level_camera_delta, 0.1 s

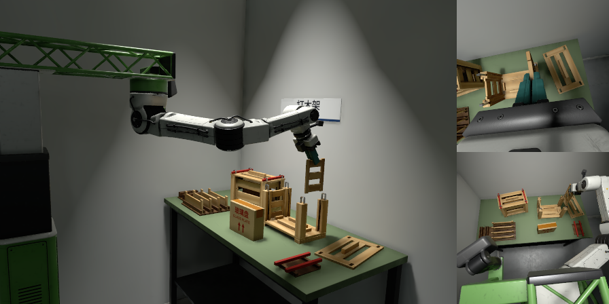R 363 210 1342, 47 83 29, 52 -1 -85, 7. Base. Camera 1355, 0 14 99, 100 -3 0

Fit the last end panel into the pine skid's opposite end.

R500509501500500500493 B500500500
